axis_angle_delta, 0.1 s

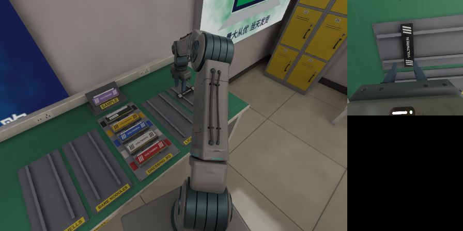R 638 -244 64, 0 -1 -100, -97 -24 0, 44. Base. Camera -7 115 674, 59 -29 -76, -44 -90 0

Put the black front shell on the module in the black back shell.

position: -0.2 -3.7 -1.2; rotation: -0.90 0.05 -0.44 0.2
base: 0.0 0.0 0.0
